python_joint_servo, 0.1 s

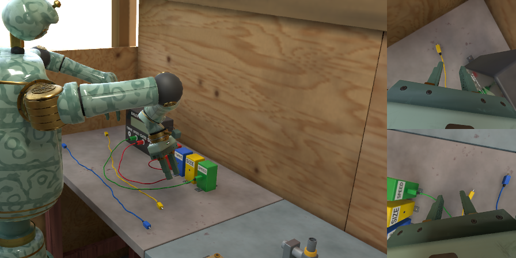R joints 106 22 -127 101 -129 90 -63, 480 -191 108, 20 -37 -91, -89 -46 0, 40. L joints 95 54 -110 83 88 -77 108, 568 437 114, 29 30 -91, 73 -69 0, 40. Torso joints 391. Base. Camera -306 -1327 752, 57 75 -33, 81 -59 6
right.servo_j([1.851, 0.387, -2.210, 1.768, -2.252, 1.579, -1.098])
right.gripper.move(0.040)
left.servo_j([1.654, 0.940, -1.928, 1.448, 1.532, -1.346, 1.877])
left.gripper.move(0.040)
torso.move(0.391)
base.move(0.000, 0.000, 0.000)

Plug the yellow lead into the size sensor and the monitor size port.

right.servo_j([1.831, 0.394, -2.188, 1.769, -2.234, 1.657, -0.995])
left.servo_j([1.642, 0.927, -1.931, 1.374, 1.559, -1.367, 1.941])
